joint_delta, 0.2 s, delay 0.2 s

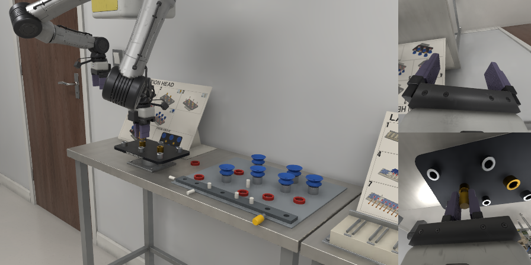R joints -26 2 -60 102 -21 -87 41, 48 60 102, 0 0 -100, 30 -95 0, 19. L joints -66 18 39 130 44 -77 -15, 25 475 231, 0 0 -100, 0 100 0, 94. Torso joints 673. Base. Camera -477 -1253 489, 49 83 -26, 86 -50 1

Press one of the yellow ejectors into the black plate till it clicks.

R504499503480503518504481 B500500500
